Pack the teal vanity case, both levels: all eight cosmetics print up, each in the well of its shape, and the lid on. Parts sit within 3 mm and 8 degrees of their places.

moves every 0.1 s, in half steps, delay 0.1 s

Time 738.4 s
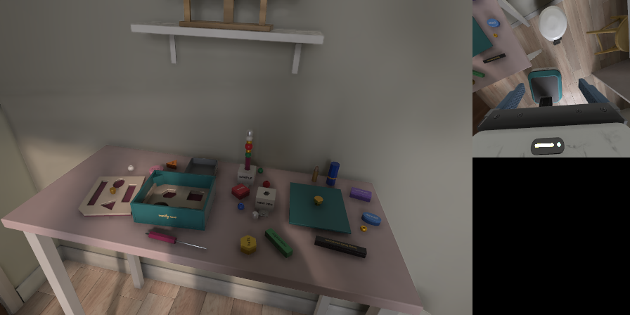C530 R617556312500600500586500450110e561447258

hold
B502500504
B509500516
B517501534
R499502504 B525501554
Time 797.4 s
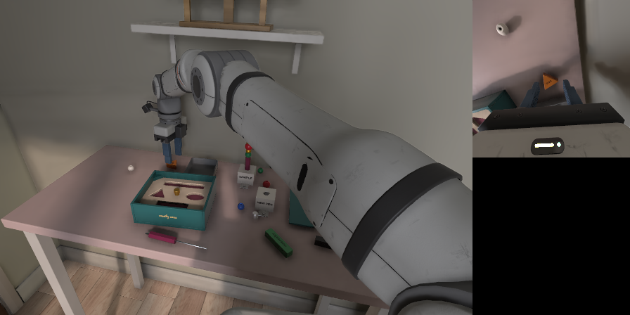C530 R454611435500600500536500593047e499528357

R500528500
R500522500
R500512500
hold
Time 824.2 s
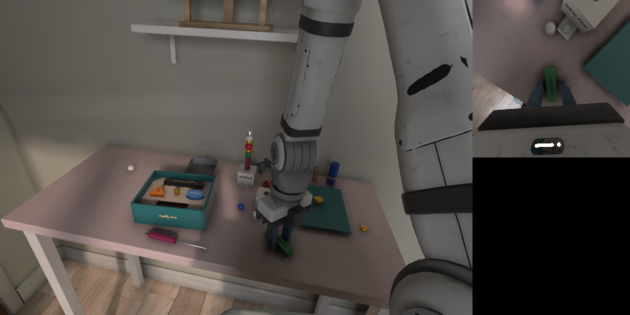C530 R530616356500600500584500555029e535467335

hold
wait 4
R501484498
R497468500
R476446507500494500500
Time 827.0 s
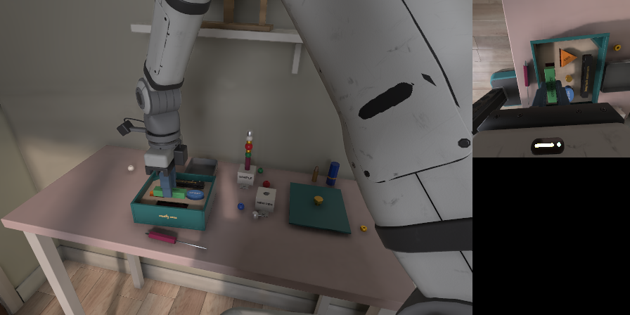C530 R466598375500600500511500599018e504471326

hold
R501500498
hold
hold
hold
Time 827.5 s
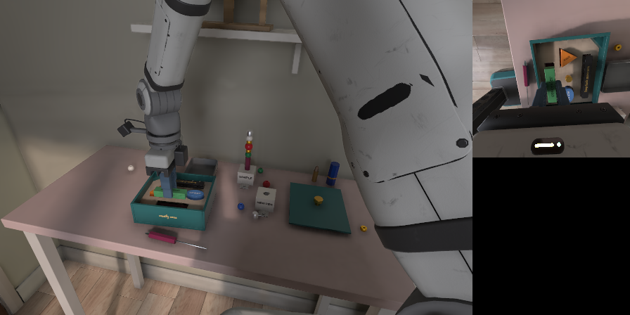C530 R466599375500600500511500599018e504471326

R501514498
R501526498500498500500
R501534498
R500530500
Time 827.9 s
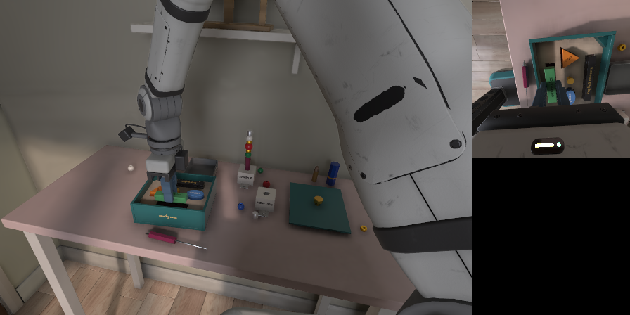C530 R466601374501600500511500599018e504472327

R501524498
R500518500
hold
hold
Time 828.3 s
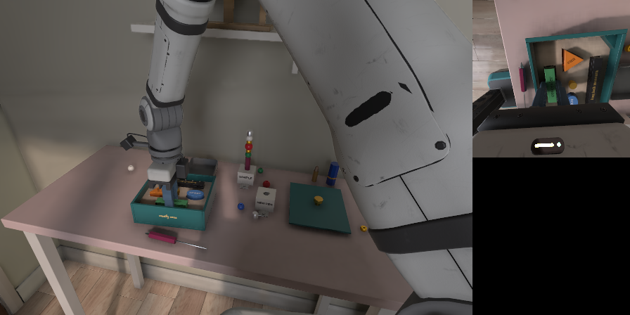C530 R466607374500600500510500599018e502475329

hold
R501500498500500500509
hold
hold
hold
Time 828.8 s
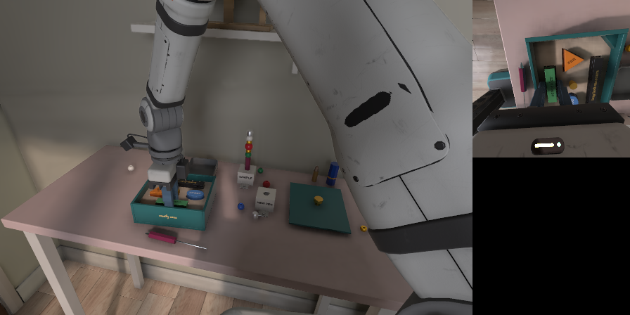C530 R466607374500600500510500599026e502475329

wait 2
R500484500
R503466500
R520452504
R543452507
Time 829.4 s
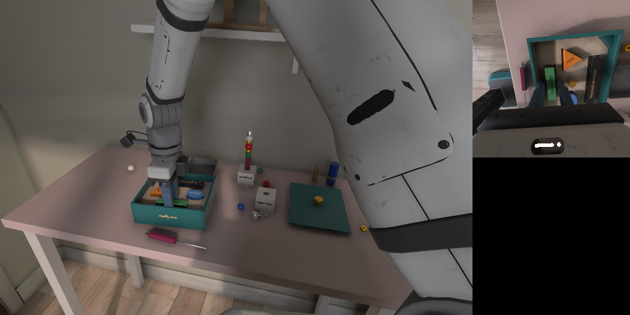C530 R467604374500600500510500599027e503473328

R575464513500502500500
R599480514
R611494516500504500500
R613500517
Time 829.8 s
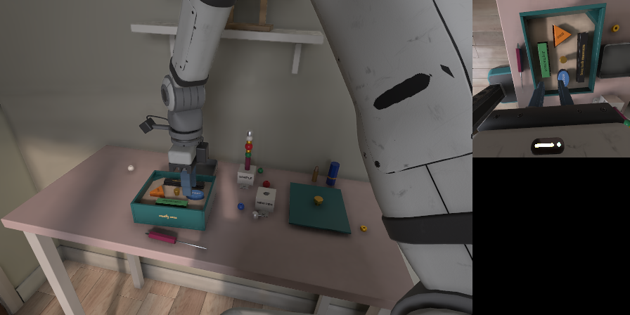C530 R477597376500600500511500599027e513467326

R613502517500504500500
R614502519
R615504517500504500500
R615504517
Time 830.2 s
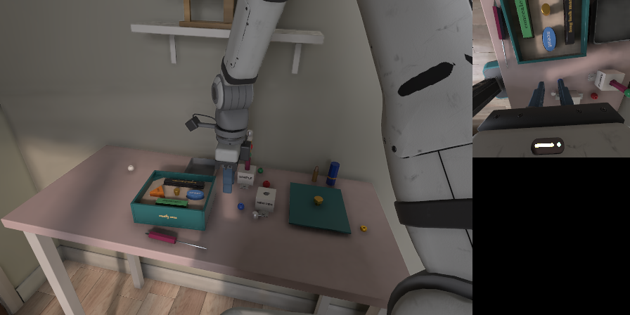C530 R503597380499600500514500599027e525464328

R613504517500504497500
R613504517500504497500
R613504517
R615504517500504500500
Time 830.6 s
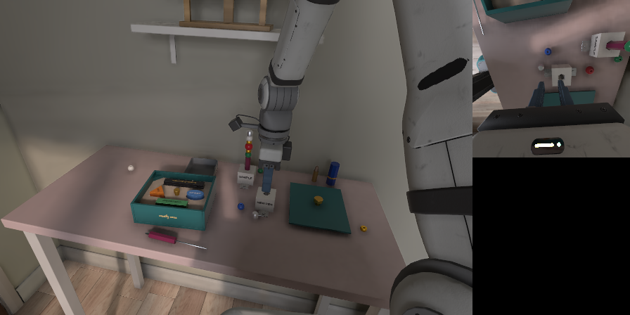C530 R527598384500600500516500599027e537463331

R613506517
R610512518501502498500
R597524515
R578534512501502498500
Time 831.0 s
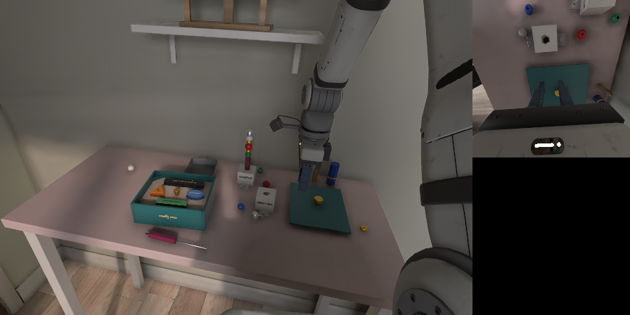C530 R547599387499600500518500598027e549465334

R545536506
R516530503
R502516501
R499506502
